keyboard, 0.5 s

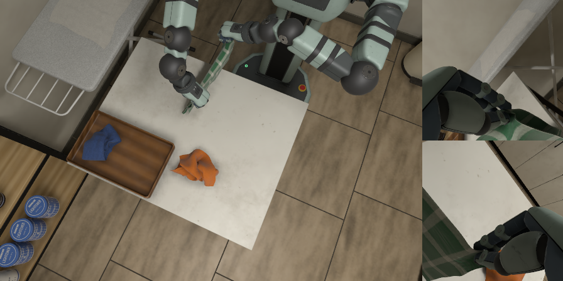R -56 867 377, -24 96 11, 88 27 -40, 0, tips 13 32 105, 22 40 105, 6 42 106, -8 36 47. L 45 863 599, -24 96 12, 87 27 -41, 0, tips 12 -33 105, 22 -39 104, 4 -42 106, -8 -36 47. Base. Camera 1065, -1 96 27, 100 1 0

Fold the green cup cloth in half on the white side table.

R> d79 f47 s32 i3 j6 L> d79 f47 s33 i3 j7
